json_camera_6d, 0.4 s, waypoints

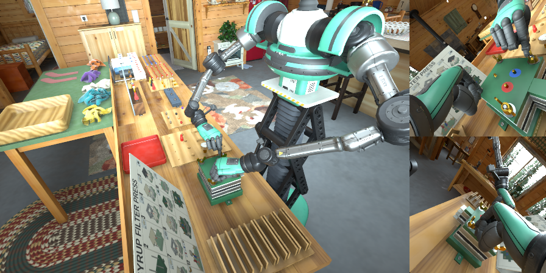R 60 66 940, 25 92 31, 54 13 -83, 0, tips 21 44 80, 17 48 125, 6 43 75, -10 40 66, -22 39 60. L 50 157 817, -29 73 62, 93 38 -1, 0, tips 21 -44 80, 17 -49 125, 7 -44 74, -10 -40 66, -22 -38 60. Base. Camera 719, -5 -81 -58
{"right": {"position": [0.060, 0.066, 0.940], "rotation": [0.803, -0.378, 0.460, 0.539, 0.135, -0.831], "gripper": 0.000, "thumb": [0.021, 0.044, 0.080], "index": [0.017, 0.048, 0.125], "middle": [0.006, 0.043, 0.075], "ring": [-0.010, 0.040, 0.066], "little": [-0.022, 0.039, 0.060]}, "left": {"position": [0.050, 0.157, 0.817], "rotation": [0.241, -0.572, 0.784, 0.926, 0.377, -0.009], "gripper": 0.000, "thumb": [0.021, -0.044, 0.080], "index": [0.017, -0.049, 0.125], "middle": [0.007, -0.044, 0.074], "ring": [-0.010, -0.040, 0.066], "little": [-0.022, -0.038, 0.060]}, "base": [0.000, 0.000, 0.000]}

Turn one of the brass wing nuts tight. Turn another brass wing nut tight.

{"right": {"position": [0.066, 0.063, 0.949], "rotation": [0.795, -0.390, 0.464, 0.548, 0.135, -0.825], "gripper": 0.000, "thumb": [0.022, 0.044, 0.080], "index": [0.020, 0.036, 0.119], "middle": [0.006, 0.043, 0.074], "ring": [-0.010, 0.040, 0.066], "little": [-0.022, 0.039, 0.060]}, "left": {"position": [0.050, 0.157, 0.814], "rotation": [0.318, -0.556, 0.768, 0.904, 0.421, -0.069], "gripper": 0.000, "thumb": [0.022, -0.044, 0.080], "index": [0.017, -0.048, 0.124], "middle": [0.007, -0.044, 0.074], "ring": [-0.010, -0.040, 0.067], "little": [-0.022, -0.038, 0.060]}, "base": [0.000, 0.000, 0.001]}
